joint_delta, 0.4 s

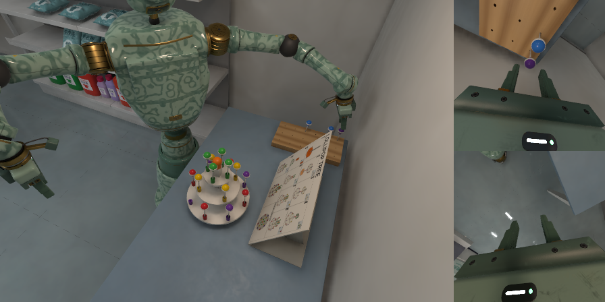R joints 127 58 -123 81 142 -106 118, 497 -428 304, 0 2 -100, 92 40 1, 45. L joints 71 77 -78 59 103 -76 66, 427 708 134, 16 22 -96, -87 49 -3, 41. Torso joints 399. Base. Camera 1037 -93 892, -62 24 -74, 35 94 1

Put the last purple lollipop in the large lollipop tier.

R501500500500500499500500 L487495510494496507496500
